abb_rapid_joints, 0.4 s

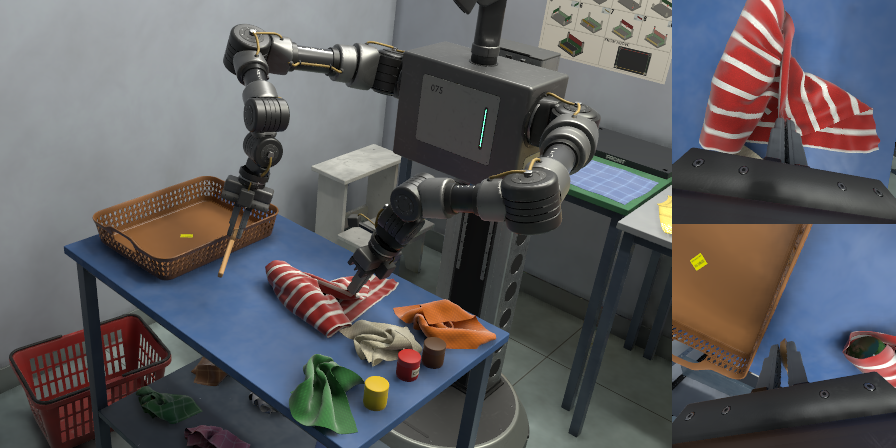R joints 103 33 -117 105 -67 -13 120, 580 -267 98, 31 -8 -95, -61 74 -27, 10. L joints 89 22 -106 109 -50 -12 81, 491 32 53, 13 -40 -91, -99 1 -14, 2. Torso joints 706. Base. Camera 1591 918 947, -67 -58 -47, -68 73 7
T_ROB_R: MoveAbsJ [103.3,32.5,-116.8,104.9,-66.8,-12.9,119.8], vmax, fine, tool0;
T_ROB_R: g_MoveTo 9.9;
T_ROB_L: MoveAbsJ [88.9,21.5,-105.9,108.9,-50.1,-11.7,80.5], vmax, fine, tool0;
T_ROB_L: g_MoveTo 2.2;
Set_torso [705.9];
Set_base [0.0,0.0,0.0];

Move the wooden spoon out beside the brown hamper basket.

T_ROB_R: MoveAbsJ [101.2,26.0,-117.3,94.6,-69.6,-9.6,131.9], vmax, fine, tool0;
T_ROB_R: g_MoveTo 0.0;
T_ROB_L: MoveAbsJ [88.8,21.5,-105.9,108.9,-50.0,-11.7,80.5], vmax, fine, tool0;
T_ROB_L: g_MoveTo 0.0;
